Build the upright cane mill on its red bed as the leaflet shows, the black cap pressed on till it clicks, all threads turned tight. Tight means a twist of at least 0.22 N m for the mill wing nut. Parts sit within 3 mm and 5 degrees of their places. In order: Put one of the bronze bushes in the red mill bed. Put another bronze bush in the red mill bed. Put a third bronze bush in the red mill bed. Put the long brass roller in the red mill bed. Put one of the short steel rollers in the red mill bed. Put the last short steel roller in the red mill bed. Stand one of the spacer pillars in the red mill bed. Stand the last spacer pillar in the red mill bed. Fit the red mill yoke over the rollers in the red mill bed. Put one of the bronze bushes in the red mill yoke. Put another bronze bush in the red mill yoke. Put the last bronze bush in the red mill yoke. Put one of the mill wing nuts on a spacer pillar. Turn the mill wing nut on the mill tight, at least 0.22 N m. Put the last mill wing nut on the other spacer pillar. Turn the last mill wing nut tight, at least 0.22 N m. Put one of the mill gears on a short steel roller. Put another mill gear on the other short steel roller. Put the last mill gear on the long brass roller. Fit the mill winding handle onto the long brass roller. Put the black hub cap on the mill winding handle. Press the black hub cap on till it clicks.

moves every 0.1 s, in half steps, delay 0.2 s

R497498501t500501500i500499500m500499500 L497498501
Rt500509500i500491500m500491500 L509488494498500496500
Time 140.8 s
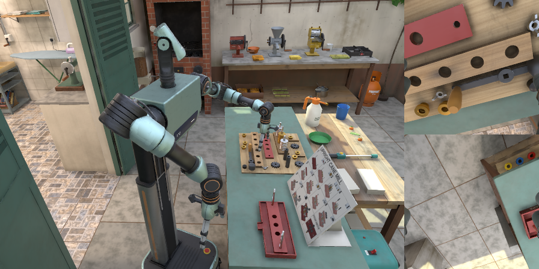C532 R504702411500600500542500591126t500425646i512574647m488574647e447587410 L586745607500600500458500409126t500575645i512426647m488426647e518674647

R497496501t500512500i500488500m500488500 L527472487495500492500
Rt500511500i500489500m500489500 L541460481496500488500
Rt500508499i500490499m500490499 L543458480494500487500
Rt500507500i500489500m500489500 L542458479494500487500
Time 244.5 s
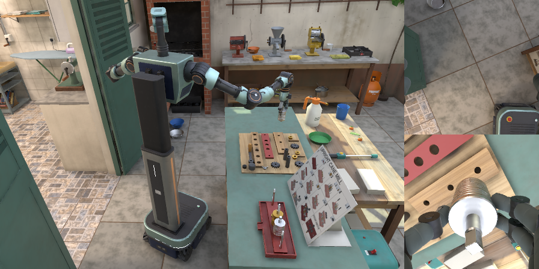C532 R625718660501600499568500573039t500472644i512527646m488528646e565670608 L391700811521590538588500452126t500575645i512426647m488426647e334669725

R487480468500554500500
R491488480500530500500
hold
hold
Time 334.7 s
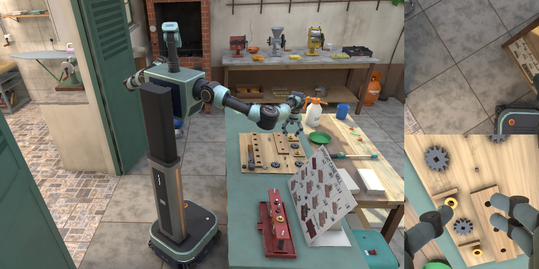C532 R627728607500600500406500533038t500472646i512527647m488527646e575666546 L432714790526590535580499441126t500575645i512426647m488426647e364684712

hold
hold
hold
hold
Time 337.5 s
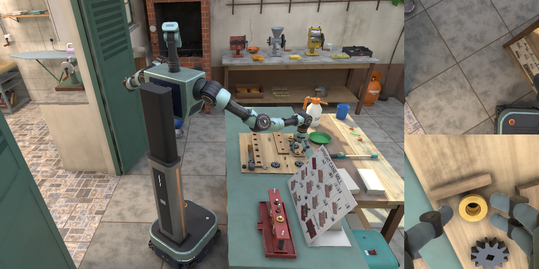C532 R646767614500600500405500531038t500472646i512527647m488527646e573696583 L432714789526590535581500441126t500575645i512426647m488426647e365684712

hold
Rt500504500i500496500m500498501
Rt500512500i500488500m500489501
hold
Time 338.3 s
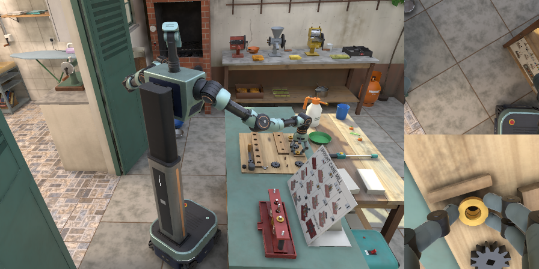C532 R645769614500600500405500531025t500478646i512520647m488521647e573697584 L431714789526590535581500441126t500575645i512426647m488426647e365684712

Rt500530483i500476489m500476490
Rt500531483i500474488m500474489
Rt500530484i500473488
hold
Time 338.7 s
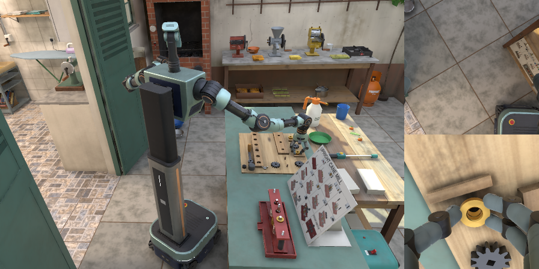C532 R646769614500600500405500531021t500482644i512520646m488521646e573697584 L432714789526590535581500441126t500575645i512426647m488426647e365684712

hold
hold
hold
R500496500
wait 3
R497472498500496500500
R497442498500490500500
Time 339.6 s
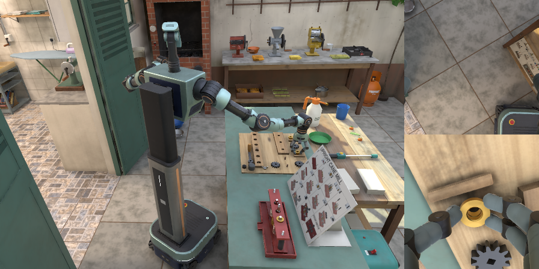C532 R646769614500600500405500531021t500482644i512520646m488520646e573696585 L432714789526590535581500441126t500575645i512426647m488426647e364684712

R498412496500482500500
R495396497501476503500
R493390493500472504500
R489392491500470504500
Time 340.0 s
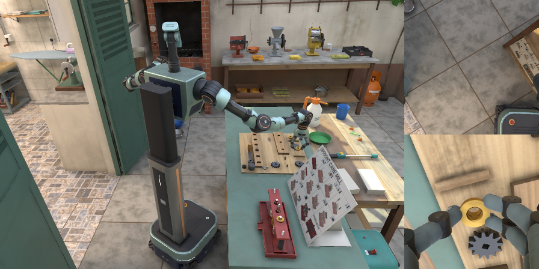C532 R646756614500600500403500522021t500482644i512520646m488520646e574694578 L432714789526590535581500441126t500575645i512426647m488426647e364684712

R481396486498470503500
R472402480498472503500
R465426473500476504500
R463454472500482504500
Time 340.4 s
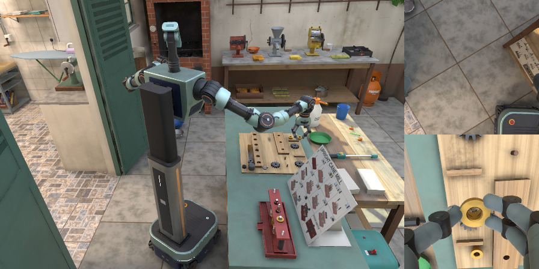C532 R643734612498600498400498502021t500482644i512520646m488520646e577687571 L432714789526590535581500441126t500575645i512426647m488426647e365684712

R474482481
hold
hold
hold
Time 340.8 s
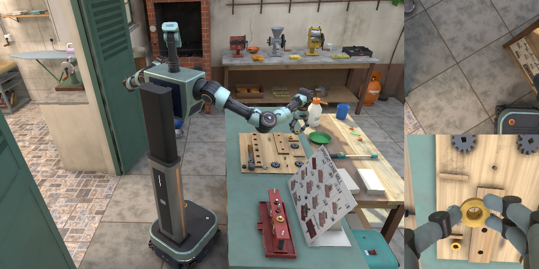C532 R637726608496600497400496491021t500482644i512520646m488520646e577683563 L431714789526590535581500441126t500575645i512426647m488426647e365684712

hold
hold
R496496495
hold
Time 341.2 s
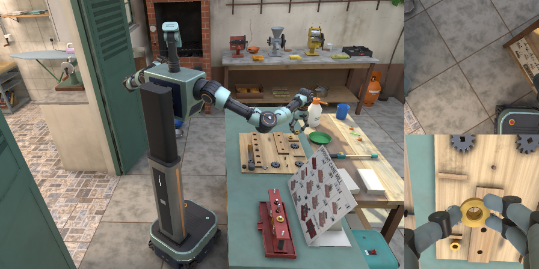C532 R637726608496600497400496491021t500482644i512520646m488520646e577683563 L432714789526590535581500441126t500575645i512426647m488426647e365684712

hold
hold
B497499497
B490497486
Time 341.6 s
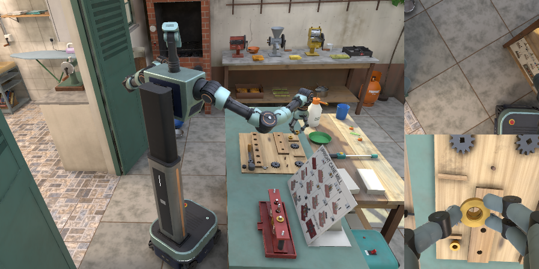C532 R637726608496600497400496491021t500482644i512520646m488520646e577683562 L432714789526590535581500441126t500575645i512426647m488426647e365684712

B479495471
B468493456
R495498485t500529485 B458491444
B451489434
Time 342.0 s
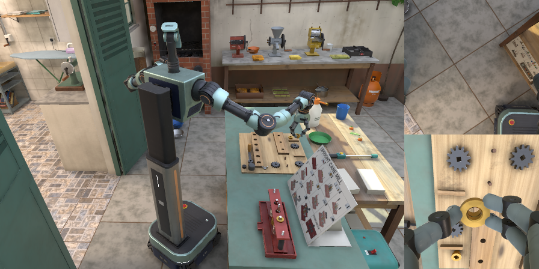C532 R635726594496600497400496497021t500482644i512520646m488520646e573683553 L440715786528590533577499436126t500575645i512426647m488426647e367683712

B446488428
B444488425
B444489425
B449490431
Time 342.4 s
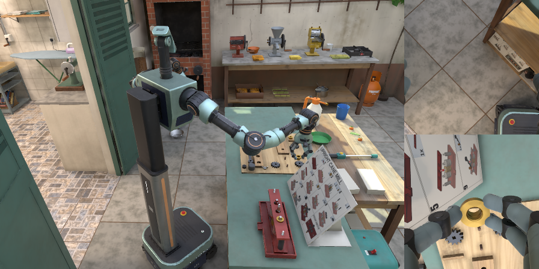C532 R619726538495600498401496516021t500482644i512519646m488520646e553683514 L464714764534590528564500423126t500575645i512426647m488426647e378683707

B454491436
B462492447
B472494461
B483496476
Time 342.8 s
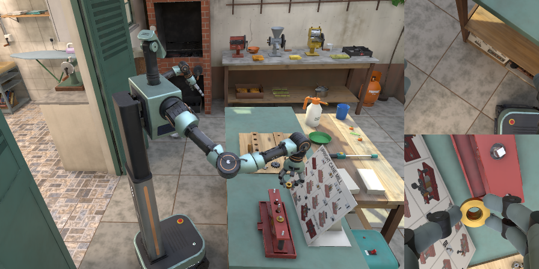C532 R589726483495600500407496536021t500482644i512519646m488520646e516683470 L486714737539590520546500411126t500575645i512426647m488426647e392684698

hold
hold
hold
hold
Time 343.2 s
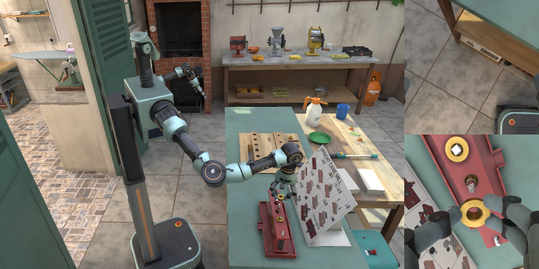C532 R583726474495600500409496540021t500482644i512519646m488520646e508683463 L490714731540590518542500409126t500575645i512426647m488426647e395684696

hold
hold
hold
hold
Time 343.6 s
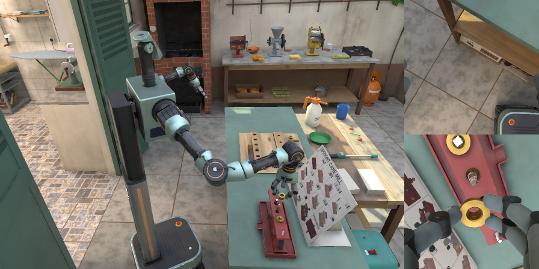C532 R583726474495600500408496540021t500482644i512519646m488520646e508683463 L490714732540590518542500409126t500575645i512426647m488426647e394684697

hold
hold
R486506482
R477512465503500499500
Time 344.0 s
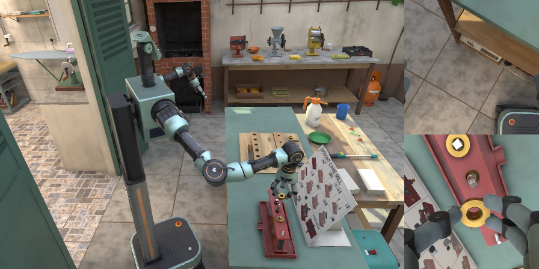C532 R583726474495600500408496540021t500482644i512519646m488520646e508683463 L490714732540590518542500409126t500575645i512426647m488426647e394684696

R480518468
R490522486
R497516498
hold
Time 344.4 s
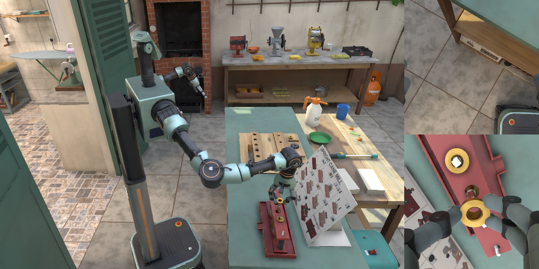C532 R580730469495600501408495540021t500482644i512519646m488520646e505679458 L490714732540590518542500409126t500575645i512426647m488426647e394684696

hold
hold
R496498500t500528486i500472487m500473488
R496502500
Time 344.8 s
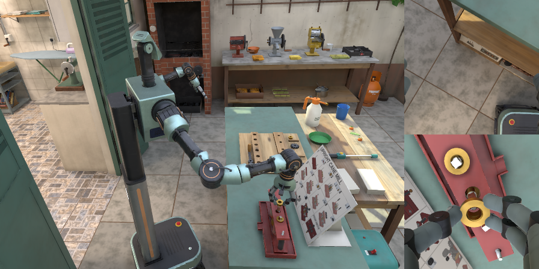C532 R580731469495600501408495540021t500482644i512519646m488520646e504680458 L490714732540590518542500409126t500575645i512426647m488426647e394684696

R496506500
R497510501
R497510501
R497508501
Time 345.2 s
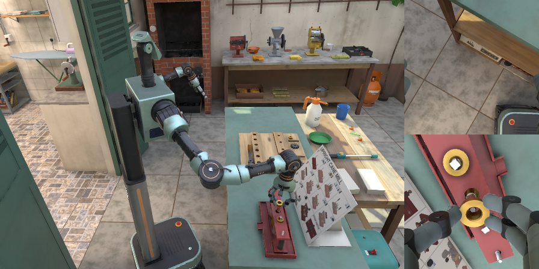C532 R580733469495600501408495540021t500482644i512519646m488520646e504681458 L490714732540590518542500409126t500575645i512426647m488426647e394684696

R497508498
R498508499
R498508499
R497508501
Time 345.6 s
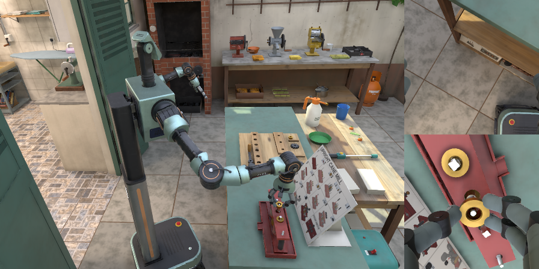C532 R580735469495600501408495540021t500481644i512519646m488520646e504682459 L490714732540590518542500409126t500575645i512426647m488426647e394684696

R496510500
R496510500
R498508499
R498508499
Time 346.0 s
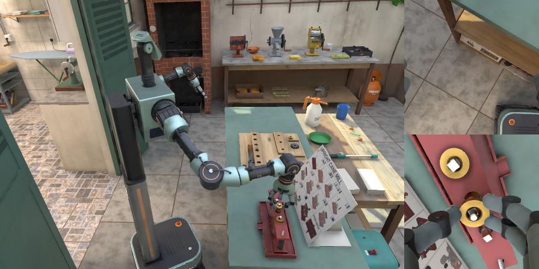C532 R580737469495600501408495540021t500481644i512519646m488520646e504683459 L490714732540590518542500409126t500575645i512426647m488426647e394684696

R497508501
R496508500
R497508498
R498508499
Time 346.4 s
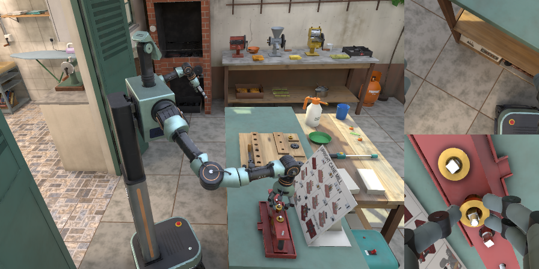C532 R580740469495600501409495540021t500481644i512519646m488520646e504684460 L490714732540590518542500409126t500575645i512426647m488426647e394684696

R497510501
R497510501
R496508500
R497504501
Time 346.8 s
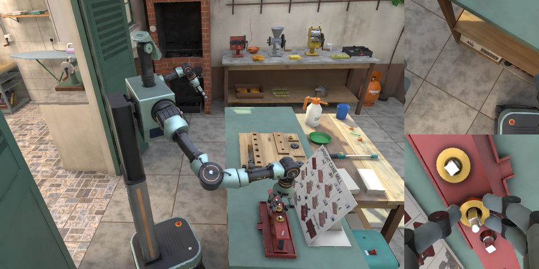C532 R580742469495600501408495540021t500481644i512519646m488520646e504686461 L490714732540590518542500409126t500575645i512426647m488426647e394684696

hold
hold
R497498498
Rt500523490i500479491m500480492
Rt500508498i500493498m500493498
